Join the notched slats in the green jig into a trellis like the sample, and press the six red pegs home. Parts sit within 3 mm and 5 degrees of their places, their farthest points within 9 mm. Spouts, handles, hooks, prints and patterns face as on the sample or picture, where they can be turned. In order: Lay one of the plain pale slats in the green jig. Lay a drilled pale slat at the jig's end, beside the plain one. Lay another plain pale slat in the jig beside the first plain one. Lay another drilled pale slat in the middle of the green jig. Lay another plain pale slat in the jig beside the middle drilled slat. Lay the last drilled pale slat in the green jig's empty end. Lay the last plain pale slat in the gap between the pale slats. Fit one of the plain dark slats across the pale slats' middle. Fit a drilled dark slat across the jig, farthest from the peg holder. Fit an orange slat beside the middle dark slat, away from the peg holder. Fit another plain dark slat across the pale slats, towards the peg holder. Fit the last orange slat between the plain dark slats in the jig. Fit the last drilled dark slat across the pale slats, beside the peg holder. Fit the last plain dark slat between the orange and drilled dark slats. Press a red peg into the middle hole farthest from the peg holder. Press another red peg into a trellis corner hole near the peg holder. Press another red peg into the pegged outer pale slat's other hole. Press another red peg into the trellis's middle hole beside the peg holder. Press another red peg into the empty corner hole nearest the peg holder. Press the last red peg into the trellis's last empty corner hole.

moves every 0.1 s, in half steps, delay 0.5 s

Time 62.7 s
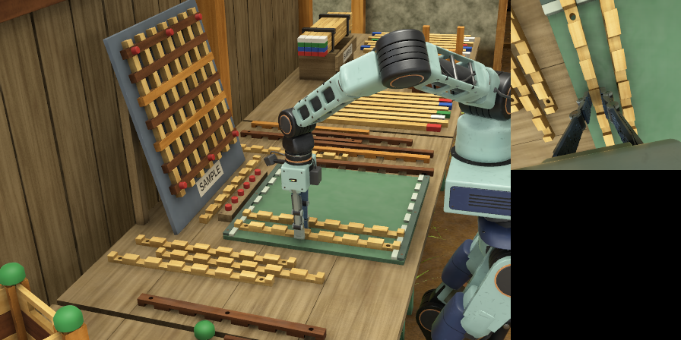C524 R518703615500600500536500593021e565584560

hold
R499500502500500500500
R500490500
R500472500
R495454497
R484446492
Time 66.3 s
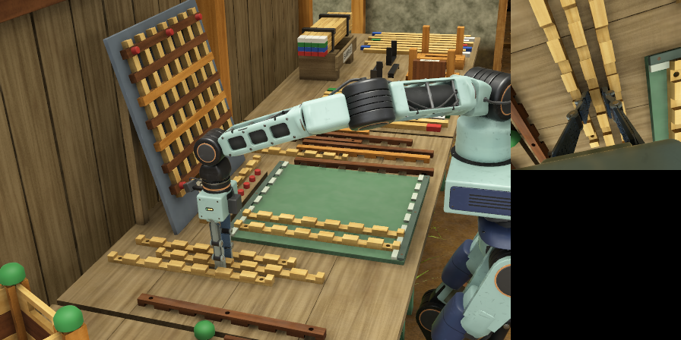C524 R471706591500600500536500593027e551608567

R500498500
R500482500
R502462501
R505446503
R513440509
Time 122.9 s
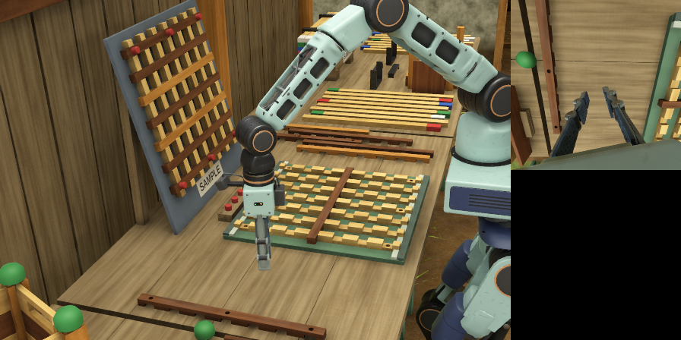C524 R493690560500600500515500599034e557570588

R486514475
R494506490
hold
hold
R500500500
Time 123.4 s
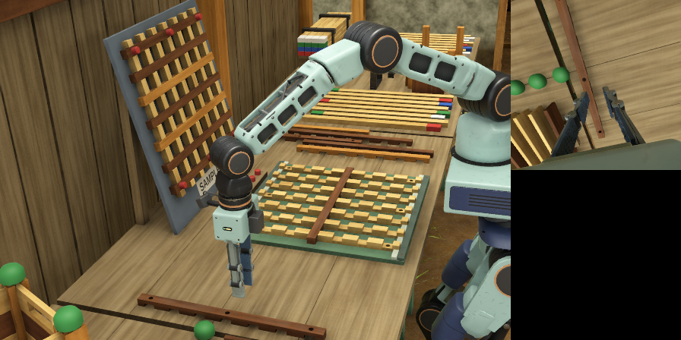C524 R482692539500600500537499593034e552587576

R501508498
R503524499
R503538499
R501544498
R499542497
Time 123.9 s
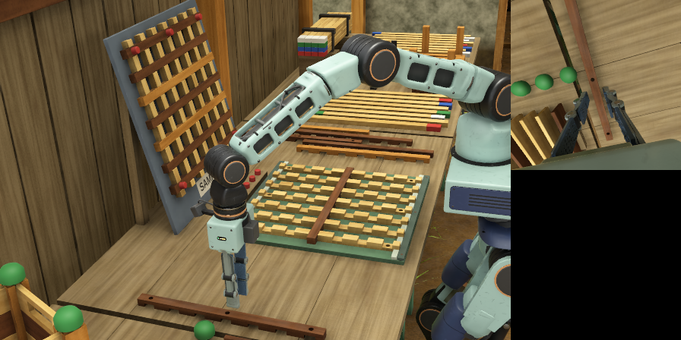C524 R481693537500600500537500593034e552588575

R500538500
R500524500
hold
R500500500
R500500500500500500477
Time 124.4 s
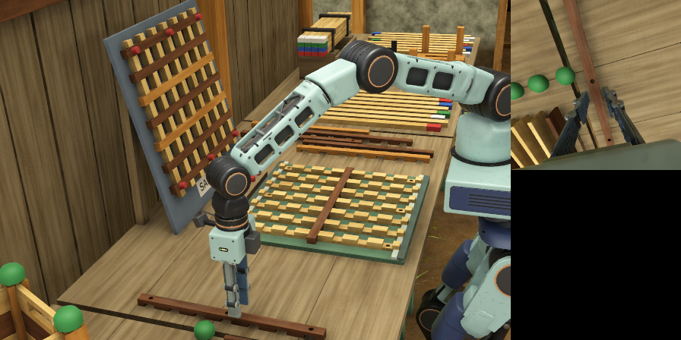C524 R481702537500600500537500593034e550593574

hold
hold
hold
hold
hold
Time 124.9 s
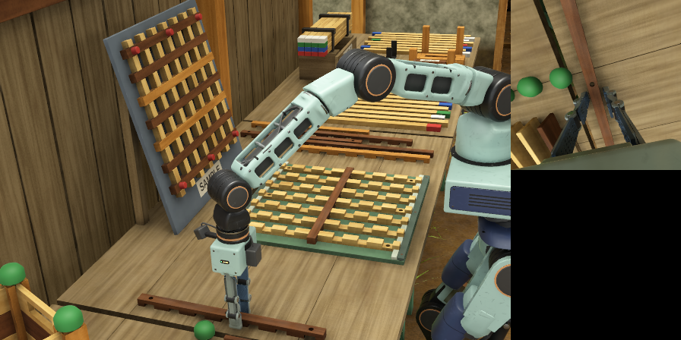C524 R481706537500600500537500593034e550595574

R500498500
R500486500
R500472500
R500456500
R500446500
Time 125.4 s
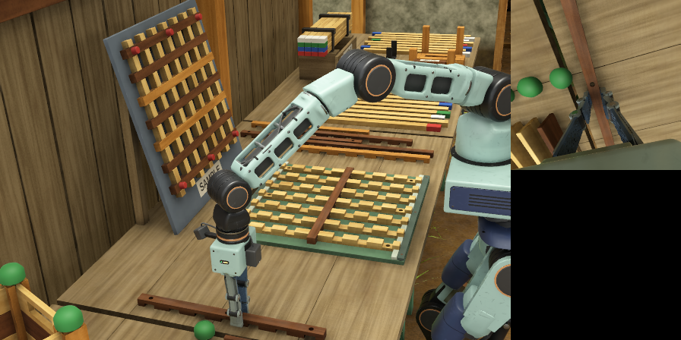C524 R481706537500600500537500593021e550595574

R500452500
R500466500
R500482500
hold
R500500500
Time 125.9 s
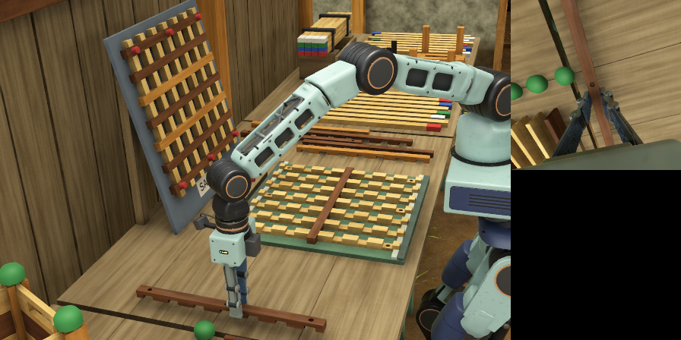C524 R481697537499600500537500593021e552590575

hold
hold
B500497500
B499493500
B498487500
B498482500
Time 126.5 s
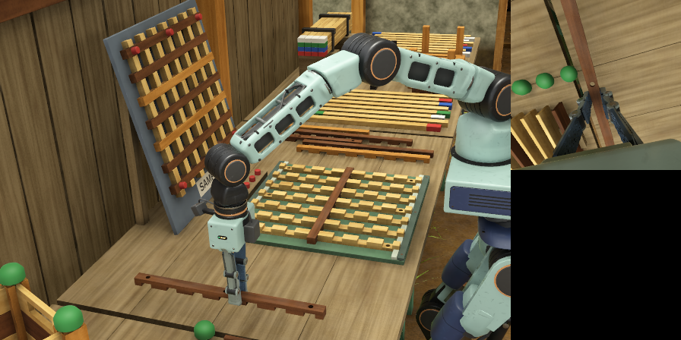C524 R481693537500600500537500593021e552588575

B498477499
B498473499
B497470500
B497467500
B497466499
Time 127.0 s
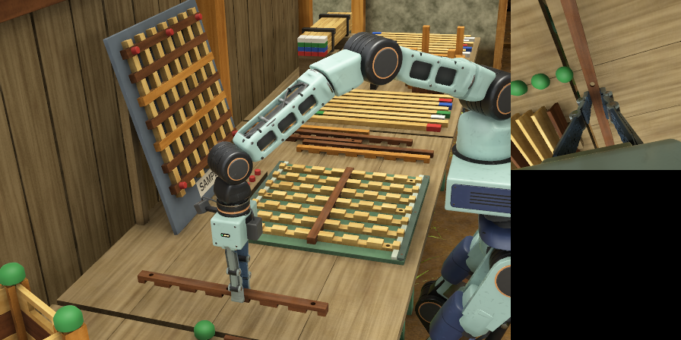C524 R484693541500600500537500593021e555588580

B496465499
B496463499
B496464500
B497466500
B497468499
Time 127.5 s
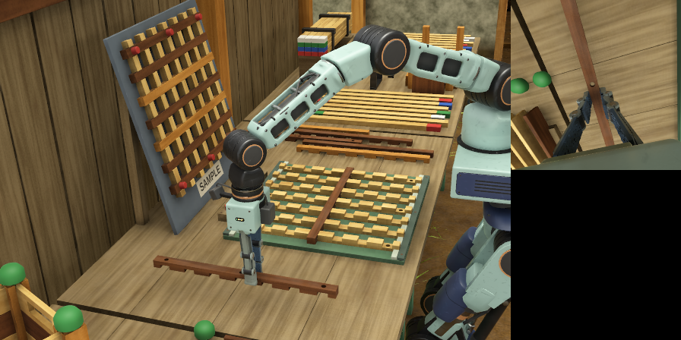C524 R491693557500600500537500593021e562588595

B497471499
B498475500
B498479500
B498483500
B499488500
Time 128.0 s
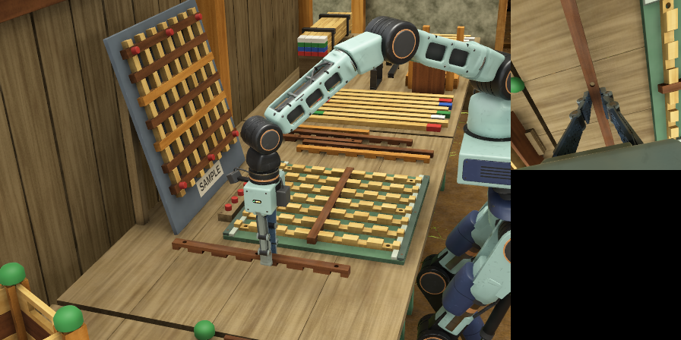C524 R499693575500600500537500593021e571588613

B500494500
hold
hold
hold
hold
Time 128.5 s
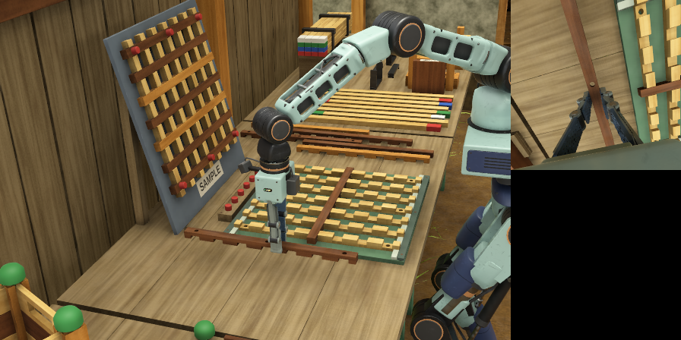C524 R504692585500600500537500593021e575588623

R504494502
R509490505
R528490516500506500500
R545496527500514500500
R554498534500524500500
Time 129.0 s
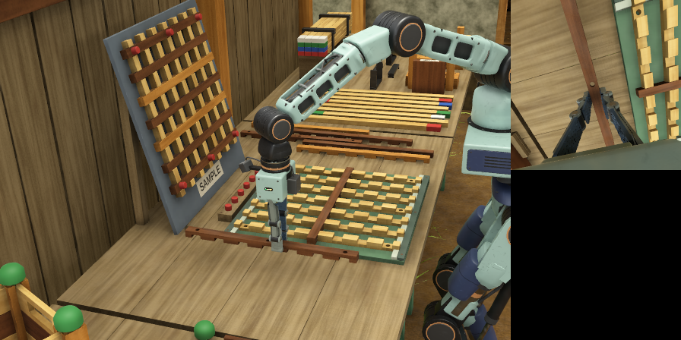C524 R504693585500600500537500593021e575588623

R556498535501532498500
R554500534501536498500
R553500532501536498500
R553498532500536500500
R555498533500536500500
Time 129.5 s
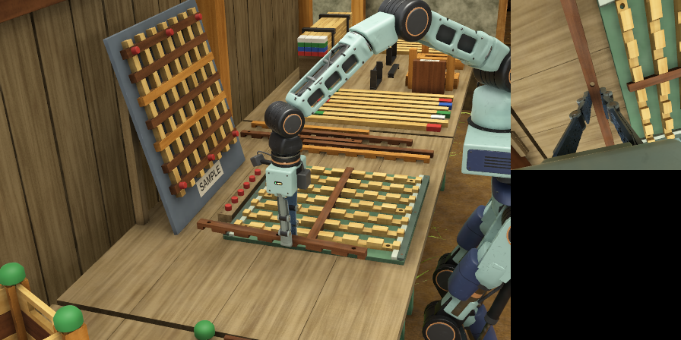C524 R513691590499600500547501588021e581577625

R554498534503534499500
R554500534501536498500
R553500532501536498500
R555500533501536498500
R553500532502536501500
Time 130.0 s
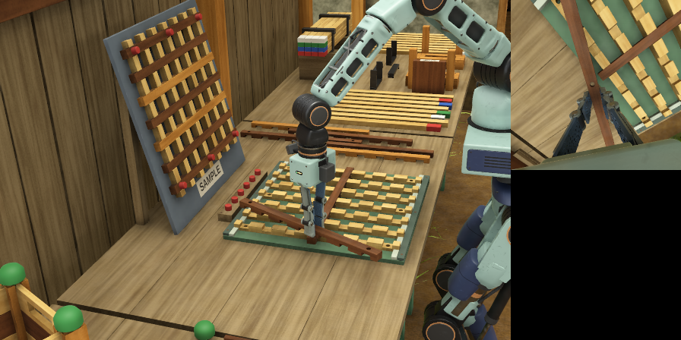C524 R528691599499600499574501567021e590564627

R553500532502536501500
R553498533501534498500
R553498533501534498500
R554500534501536498500
R555500533500538500500
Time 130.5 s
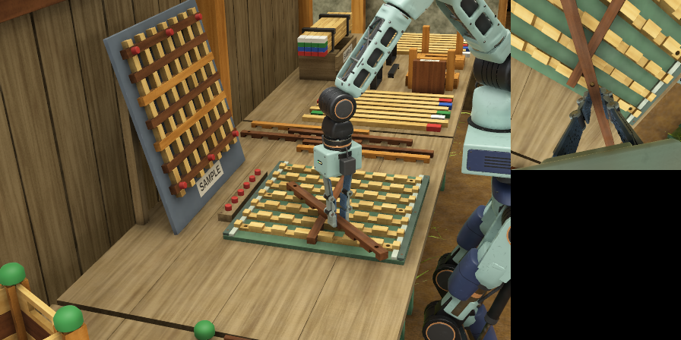C524 R543691608499600500593501538021e598556628

R553500532500536500500
R552500531501534498500
R553500532501536498500
R554502534503536499500
R560506537503532499500
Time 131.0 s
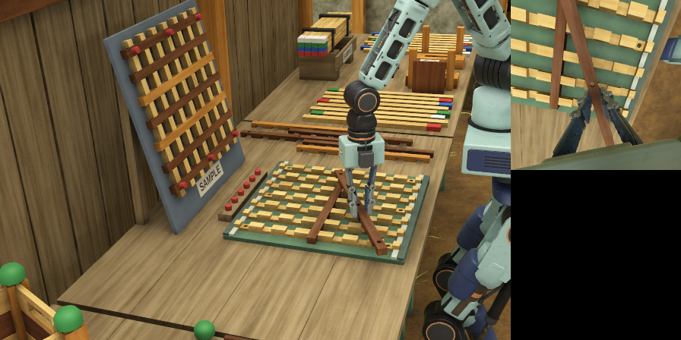C524 R558691618499600500600501503021e607549631

R563512539501526498500
R550518530500514500500
R533522519
R514514507
R505504503
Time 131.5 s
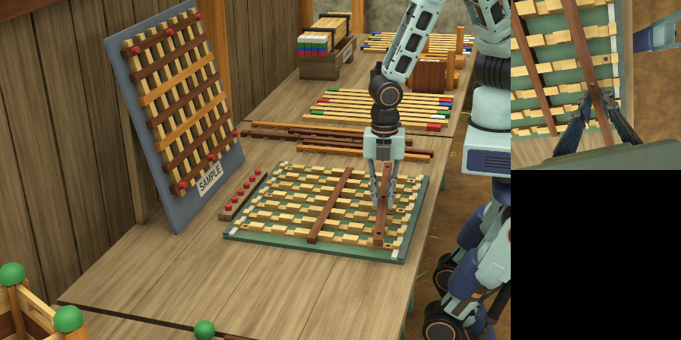C524 R573692627500600500596500470021e614545633

hold
hold
R498502499
R498506499
R498510499500502500500
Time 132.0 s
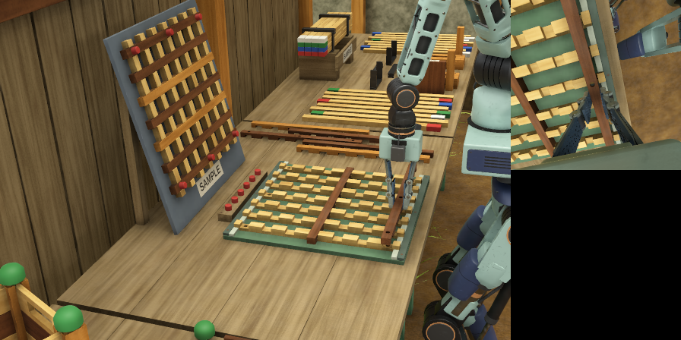C524 R581696632500600500593500464021e613544635

R500510500
R500508500
R502510501
R500514500
R500514500
R498518499
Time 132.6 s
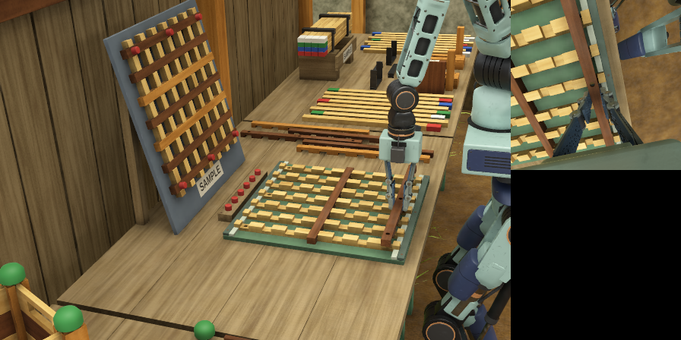C524 R581697631500600500593500464021e611545634

R498516499
R498510499
hold
hold
R499502502
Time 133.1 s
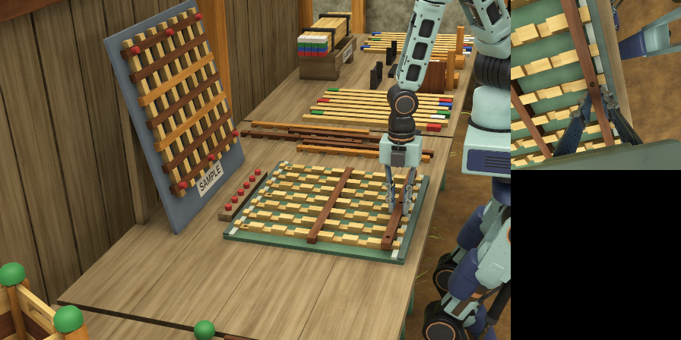C524 R581701632500600501593500464021e608548633

R499496502
R499494502
R499496502
R499504502
R499510502
R498512499
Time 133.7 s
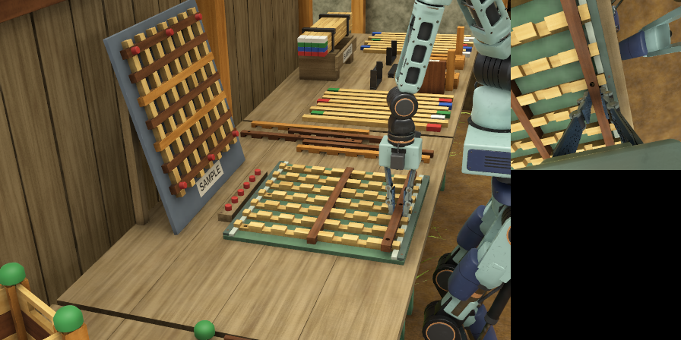C524 R581701632500600501593500464021e608547634

R500516500
R500518500
hold
hold
R500508500
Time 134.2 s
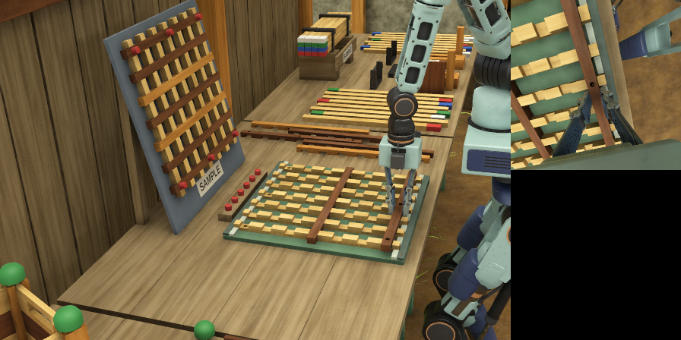C524 R581701632500600501593500464021e607548634

R500500500
R500498500
hold
hold
R499500502
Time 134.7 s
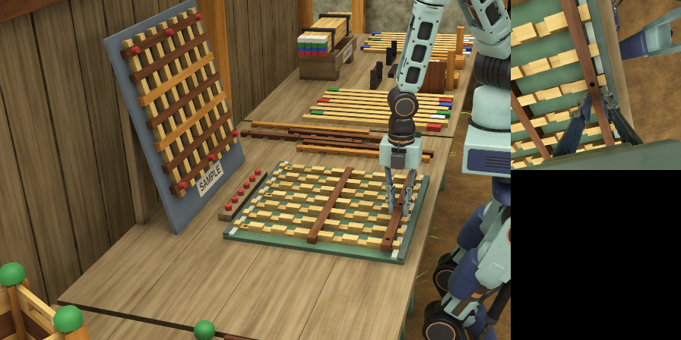C524 R581701632499600500593501464021e608547634

R500500500
R499500497
R498500499
R497500501
R499500502
R502500501
R500500500
R498502499
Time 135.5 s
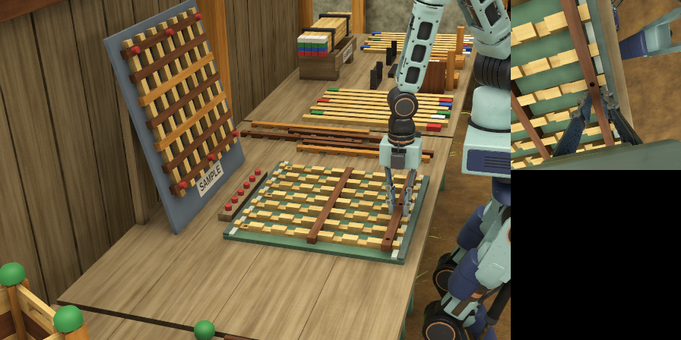C524 R581701632500600500593500464021e608547634

R499502502
R503502504500502500500
R502504501
R500508500
R498512499
R498516499
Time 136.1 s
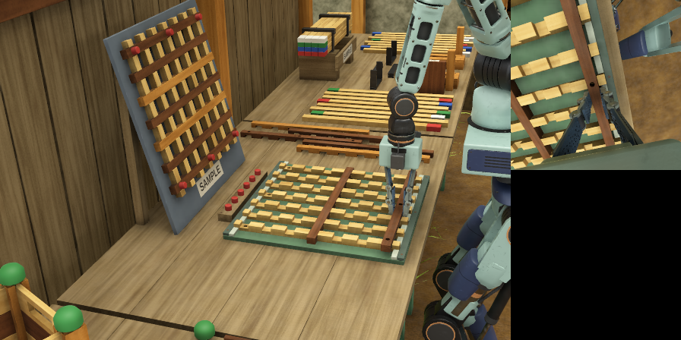C524 R581701632500600500593500464021e608547634

R498518499
hold
hold
R500508500
R500500500
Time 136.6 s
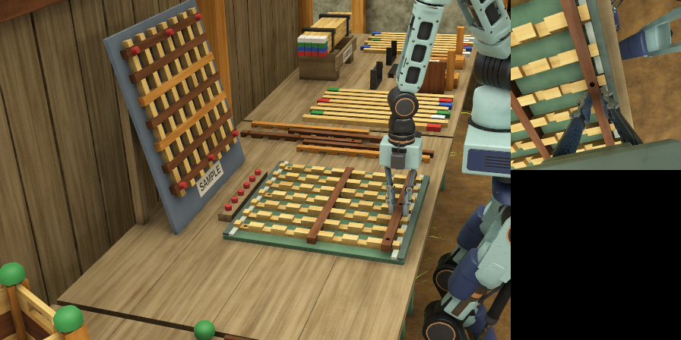C524 R581701632500600500593501464021e607547634

R500498500
hold
R499500502
hold
R498500499
R497500496
R496500498
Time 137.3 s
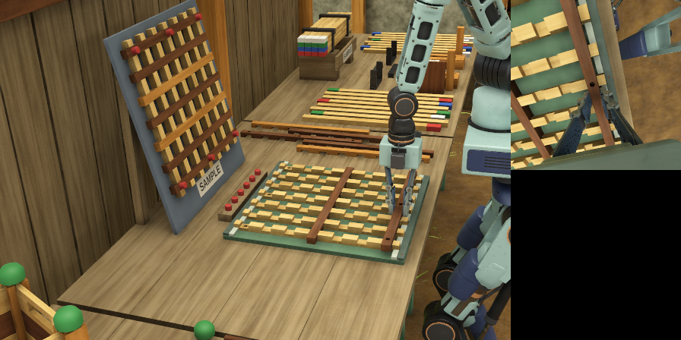C524 R581701632500600500593500464021e608547634

R496500503
R499500502
R503500499
R499502497
R496502500500500500500
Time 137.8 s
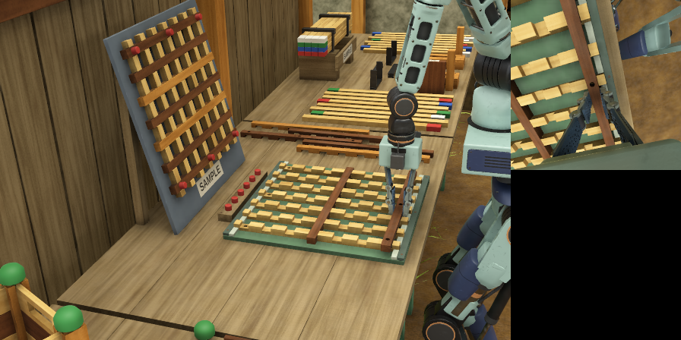C524 R581701632500600500593500464021e608547634

R499502502500502500500
R503502504
R504504502
R500508500
R498512499
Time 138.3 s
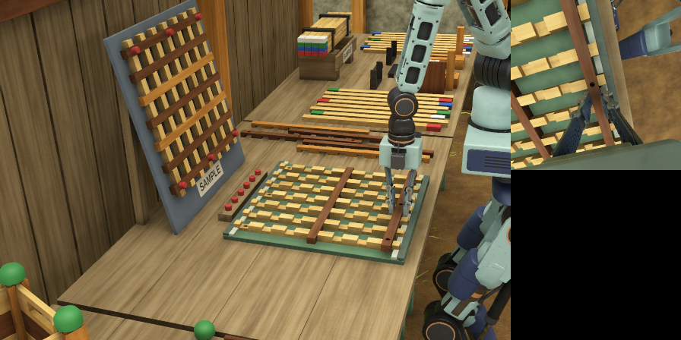C524 R581701632500600500593500464021e608547634

R498516499
R498518499
hold
hold
R500508500
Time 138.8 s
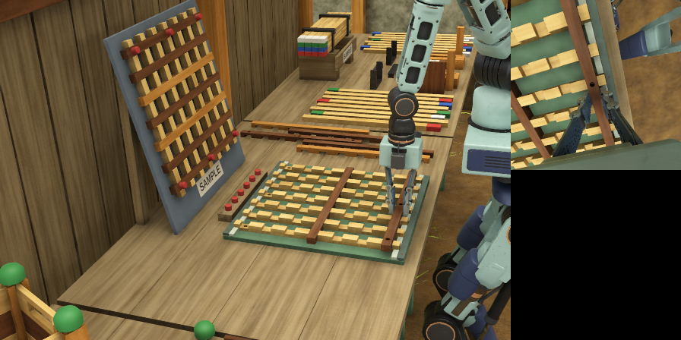C524 R581701632499600500593501464021e607547634

R500500500
R500498500
hold
R499500502
R500500504
R498500499
R497500496
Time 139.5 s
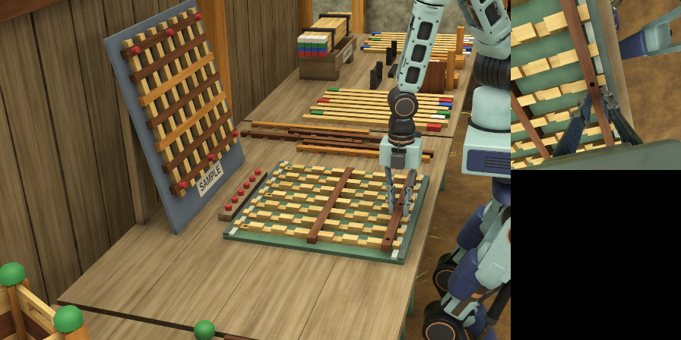C524 R581701632500600500593500463021e608547634

R496500498
R496500503
R499500502
R503502499
R499502497
R495502497500500500500
